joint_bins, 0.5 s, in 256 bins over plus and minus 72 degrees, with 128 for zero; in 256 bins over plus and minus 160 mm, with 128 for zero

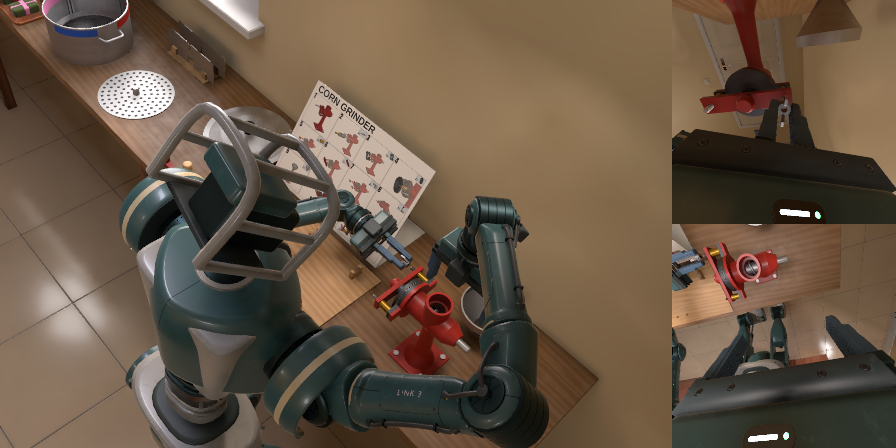R joints -15 133 42 115 136 -89 46, 340 -241 1208, 0 0 -100, 0 -100 0, 110. L joints 29 16 -31 77 114 -64 76, 490 -23 950, 2 -100 -1, 94 1 33, 16. Torso joints 425. Base. Camera -320 -521 2154, 48 43 -76, 74 -66 10

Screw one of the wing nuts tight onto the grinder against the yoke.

128 128 128 128 128 128 128 255 129 124 126 126 126 130 128 0 128 128 128 128
